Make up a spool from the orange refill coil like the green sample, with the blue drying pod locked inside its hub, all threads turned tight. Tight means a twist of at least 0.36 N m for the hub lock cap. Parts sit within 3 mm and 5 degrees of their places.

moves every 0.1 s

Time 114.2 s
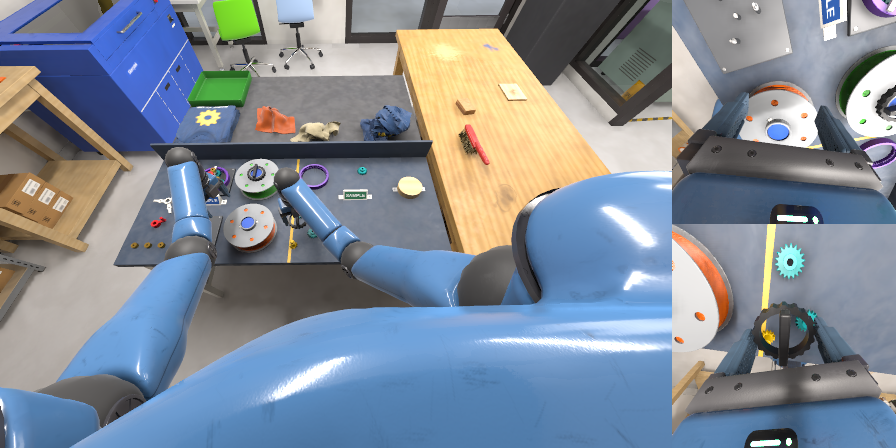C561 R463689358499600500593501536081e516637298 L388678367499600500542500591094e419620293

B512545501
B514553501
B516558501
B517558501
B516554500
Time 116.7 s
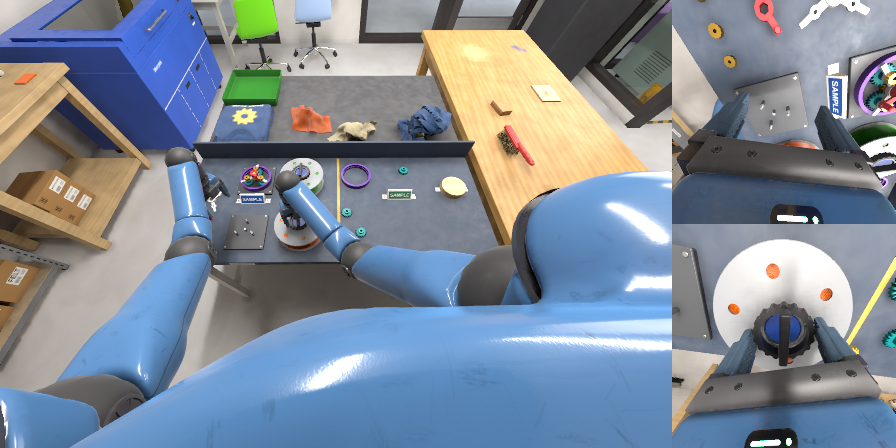C561 R464693358499600500593501536081e517637298 L389679367500600500542500591094e420620293

R500505500
R501505499
hold
hold
hold
R502501500500512499500
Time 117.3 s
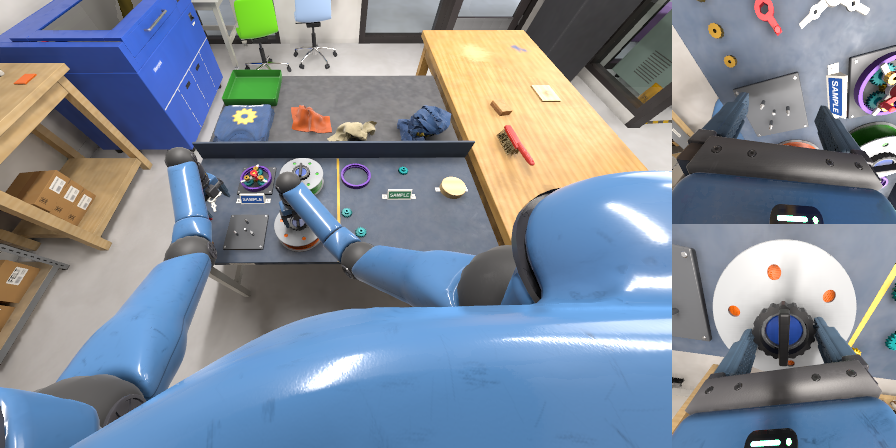C561 R464694358499600501593501536081e517637298 L389679367500600500542500591094e420620293

R502501500500526500500
R502501500500540500500
R501501500500549499500
R501501500499553500500
R502501500499554500500
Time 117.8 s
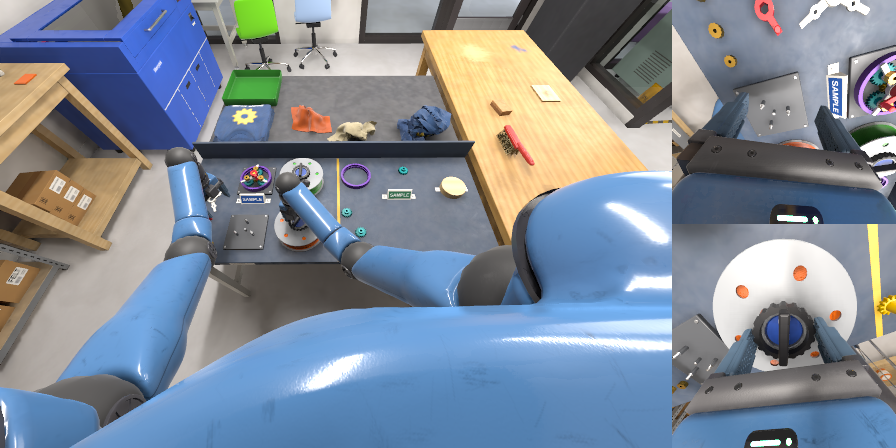C561 R464694359499600501593501464081e517637298 L389679367500600500542500591094e420620293

R502501500500554500500
R502501500500554499500
R502501500500554500500
R502501500500554500500
R501501500500554500500
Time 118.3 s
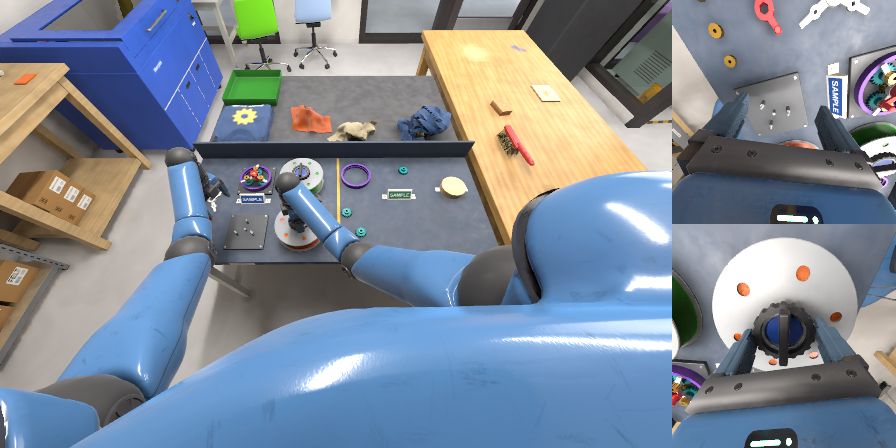C561 R464695359500600501519501402081e517637298 L389679367500600500542500591094e420620293

R501501499500554500500
R501501499499554500500
R501501499499554500500
R501501499499554500500
R501501499499554500500
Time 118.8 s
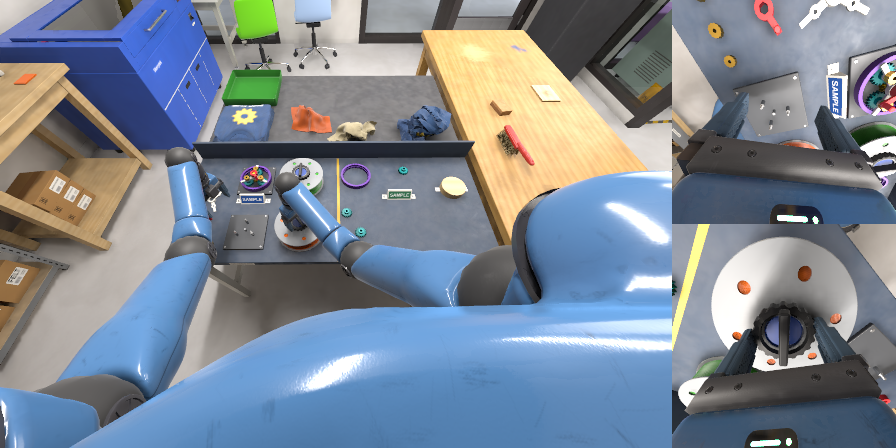C561 R464695358501600500427501432081e517637298 L389679367500600500542500591094e420620293

R501501499499554500500
R501501499499554500500
R501501499500554500500
R501501499500554500500
R501501499500554501500
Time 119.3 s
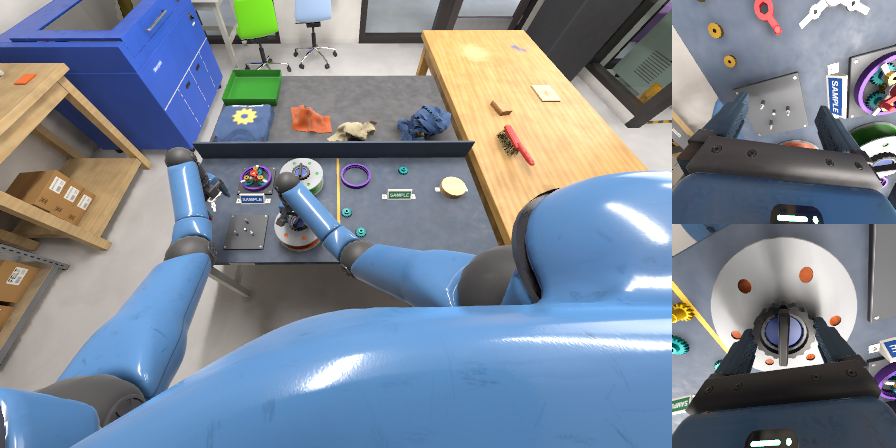C561 R464695358501600500404501526081e517637298 L389679367500600500542500591094e420620293

R501501499500553501500
R501501499500553501500
R501501499500554501500
R501501499500554501500
R501500499500554500500
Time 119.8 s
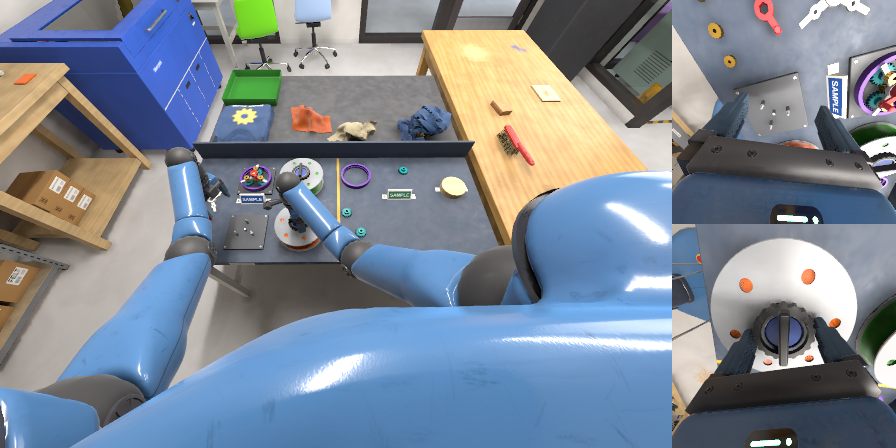C561 R464695358500600499471501596081e517637298 L389679367500600500542500591094e420620293

R501500499500554500500
R501499499500552500500
R501499499500544500500
R501498500500533500513
R501498500500518500500
